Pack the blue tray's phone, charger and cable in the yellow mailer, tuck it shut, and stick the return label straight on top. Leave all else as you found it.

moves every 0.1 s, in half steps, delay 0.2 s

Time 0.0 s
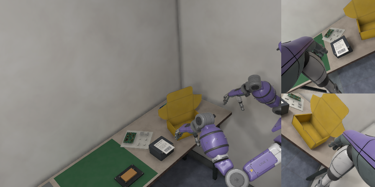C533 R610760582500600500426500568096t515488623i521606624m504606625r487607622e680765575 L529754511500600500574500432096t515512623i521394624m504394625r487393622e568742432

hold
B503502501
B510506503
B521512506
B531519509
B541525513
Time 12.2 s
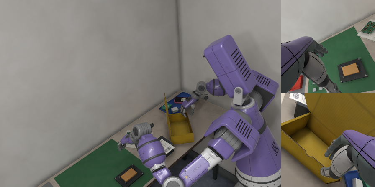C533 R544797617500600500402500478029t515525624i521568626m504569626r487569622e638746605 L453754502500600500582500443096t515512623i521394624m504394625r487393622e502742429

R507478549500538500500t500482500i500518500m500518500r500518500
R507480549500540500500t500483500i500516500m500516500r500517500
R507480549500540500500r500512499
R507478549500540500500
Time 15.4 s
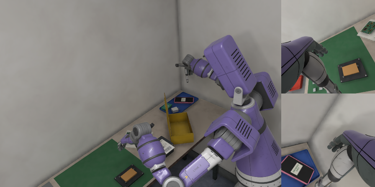C533 R555763689500600500521500598089t515494624i521599626m504598626r488599622e603731612 L453754502500600500582500443096t515512623i521394624m504394625r487393622e502742429

hold
hold
R500506500 L500506500
R499522502498500499500e497520503 L500520500498500499500e497516500
R500538500e495544506 L500536500e493532502
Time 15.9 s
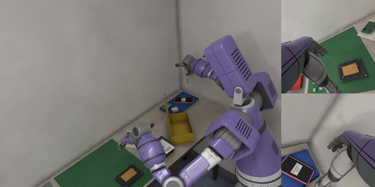C533 R555763689500600500521500598089t515494624i521599626m504598626r488599622e603731612 L453754502500600500582500443096t515512623i521394624m504394625r487393622e502742429

R500554500498500496500e495568509 L500550500498500496500e489548501
R500550500e498574509 L500548500e489550498
R500554500e496578507 L500554500e491554495
R500548500e499572507 L500548500e493552496
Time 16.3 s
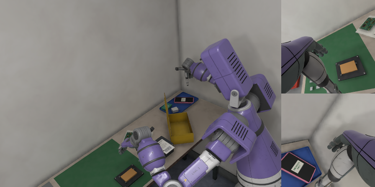C533 R555771689501600499521501598089t515494624i521599626m504599626r488599622e602739613 L453761502502600499582498443096t515512623i521394624m504394625r487393622e501747428

R500542500e499564507 L500544500e491548498
R500540500e498562506 L500542500e491548498
R499536502e496558505 L500538500e491544498
R500540500e496558505 L500540500e494544498
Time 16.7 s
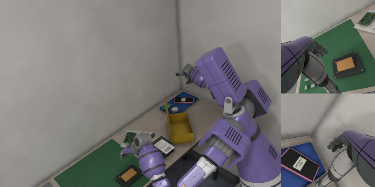C533 R555783689502600499521500598089t515494624i521599626m504598626r488599622e602754614 L453773502502600499582498443096t515512623i521394624m504394625r487393622e499758428

R500536500e497554503 L500536500e493544499
R500540500e496556502 L500538500500500503500e496544499
R500538500500500503500e496554502 L500540500e497542497
R500538500e496552502 L500540500e497542497
